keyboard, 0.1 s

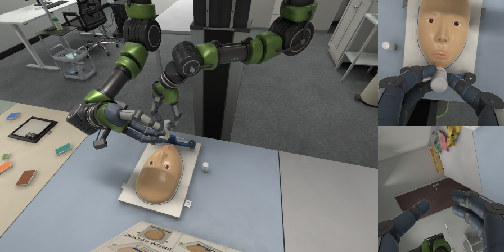R -93 328 296, 94 20 -28, -13 96 26, 30, tips 0 -24 145, 12 23 147, -12 23 147. L -101 458 450, -7 96 -29, -96 1 27, 10, tips 0 14 145, 12 -14 146, -12 -11 146. Base. Camera 1425, -3 72 69, 100 5 0

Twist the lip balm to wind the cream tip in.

R> d6 f1 w1 k1 q1 l1 z2 L> d6 r6 s3 e1 j3 x10
